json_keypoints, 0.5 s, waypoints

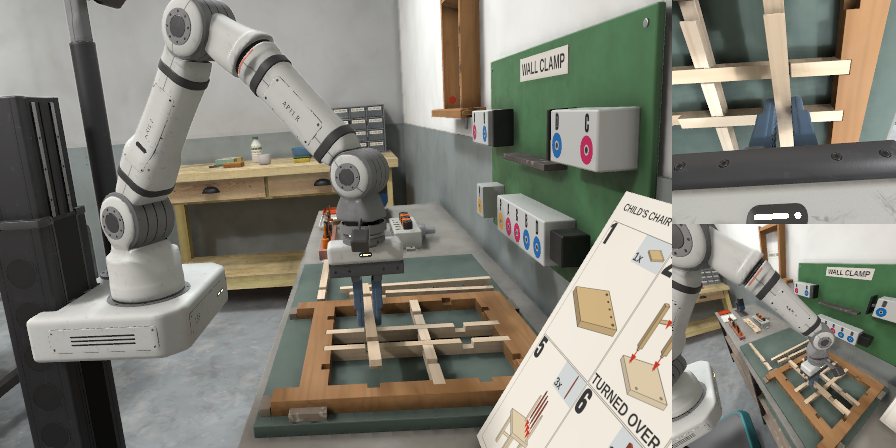R 520 -237 72, 0 0 -100, -100 -7 0, 14. Camera 548 -1002 383, -9 97 -21, 99 7 -8
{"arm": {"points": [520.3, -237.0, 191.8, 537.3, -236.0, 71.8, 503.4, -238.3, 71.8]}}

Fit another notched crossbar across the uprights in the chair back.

{"arm": {"points": [519.7, -237.4, 178.3, 529.7, -237.1, 58.3, 509.7, -238.0, 58.3]}}
